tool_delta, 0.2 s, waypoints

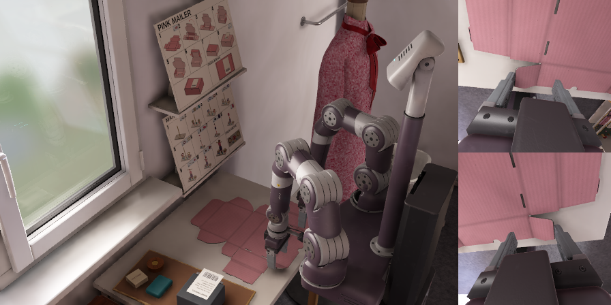R 293 1347 1565, -5 100 -7, 54 8 84, 74. L 166 1349 1364, 5 100 7, 54 -8 84, 75. Base. Camera 2151, 0 55 83, 100 0 0

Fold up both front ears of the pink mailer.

R498476487514500501490 L502524485487500501485 B500500500
